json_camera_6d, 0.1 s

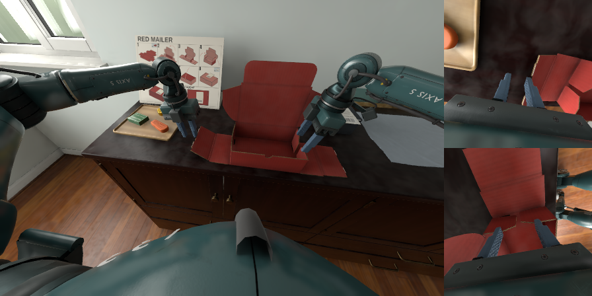R 256 -25 465, -15 66 73, -16 71 -68, 66. L -116 -53 532, 14 71 69, 98 2 -22, 29. Base. Head 9 46. Camera 392, 0 -70 -72
{"right": {"position": [0.256, -0.025, 0.465], "rotation": [0.975, 0.224, 0.002, -0.162, 0.714, -0.681], "gripper": 0.066}, "left": {"position": [-0.116, -0.053, 0.532], "rotation": [0.164, -0.708, 0.687, 0.976, 0.015, -0.218], "gripper": 0.029}, "base": [0.000, 0.000, 0.000], "head": [0.150, 0.801]}

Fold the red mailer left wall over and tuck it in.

{"right": {"position": [0.257, -0.018, 0.471], "rotation": [0.975, 0.222, -0.001, -0.162, 0.709, -0.686], "gripper": 0.066}, "left": {"position": [-0.090, -0.061, 0.519], "rotation": [0.164, -0.708, 0.687, 0.924, -0.134, -0.359], "gripper": 0.050}, "base": [0.000, 0.000, 0.000], "head": [0.153, 0.800]}
